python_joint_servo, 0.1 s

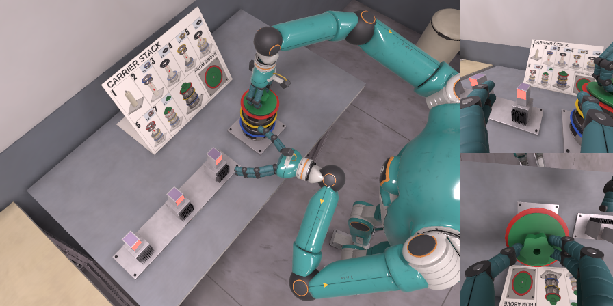R joints 121 45 -73 66 101 -102 -28, 589 -105 199, 0 -1 -100, 23 97 -1, 39, tips 0 -29 144, 12 27 146, -12 26 146. L joints 61 34 -35 135 -10 -90 145, 556 80 194, 98 -11 -18, -11 -99 4, 126, tips 0 75 145, 12 -74 146, -12 -74 147. Torso joints 420. Base. Camera 442 560 1130, 16 -43 -89, -94 -35 0
right.servo_j([2.116, 0.783, -1.276, 1.151, 1.761, -1.781, -0.483])
right.gripper.move(0.039)
right.move_thumb(0.000, -0.029, 0.144)
right.move_index(0.012, 0.027, 0.146)
right.move_middle(-0.012, 0.026, 0.146)
left.servo_j([1.072, 0.591, -0.615, 2.355, -0.167, -1.577, 2.522])
left.gripper.move(0.126)
left.move_thumb(0.000, 0.075, 0.145)
left.move_index(0.012, -0.074, 0.146)
left.move_middle(-0.012, -0.074, 0.147)
torso.move(0.420)
base.move(0.000, 0.000, 0.000)

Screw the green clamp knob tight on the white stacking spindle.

right.servo_j([2.125, 0.788, -1.305, 1.159, 1.780, -1.757, -0.029])
right.gripper.move(0.024)
right.move_thumb(0.000, 0.000, 0.134)
right.move_index(0.012, 0.005, 0.139)
right.move_middle(-0.012, 0.006, 0.140)
left.servo_j([1.066, 0.592, -0.618, 2.353, -0.169, -1.572, 2.525])
left.move_thumb(0.000, 0.076, 0.146)
left.move_middle(-0.012, -0.075, 0.147)
torso.move(0.421)
